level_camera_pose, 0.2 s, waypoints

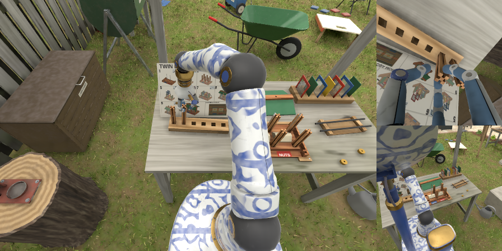R -15 628 571, 0 100 1, -100 0 6, 26, tips 0 -28 147, 17 7 147, -16 6 147. Base. Head 0 54. Camera 1593, 0 81 59, 100 0 0
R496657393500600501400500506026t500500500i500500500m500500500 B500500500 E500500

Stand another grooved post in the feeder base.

R498650392500600501400500506012t500499500i491499497m510499497 E505501
